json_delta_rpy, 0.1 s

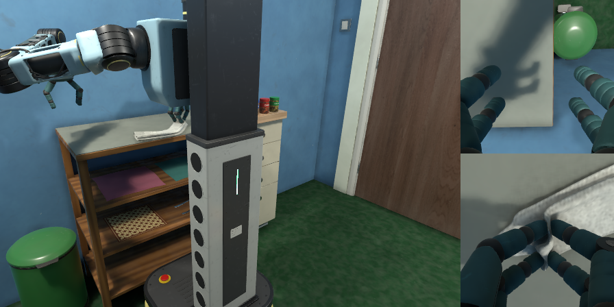R 386 -123 831, 0 0 -100, -40 92 0, 0, tips 19 3 128, 19 18 129, -19 16 129, -19 0 128. L 463 308 940, -1 -3 -100, 7 100 -3, 69, tips 19 43 131, 19 -42 131, -19 -42 131, -19 42 131. Base. Camera -754 505 1147, 73 -59 -35, -62 -78 1

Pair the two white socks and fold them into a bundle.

{"right": {"position": {"x": -6.5, "y": 5.7, "z": 7.8}, "rotation": {"roll": 0.5, "pitch": 0.1, "yaw": 3.0}}}
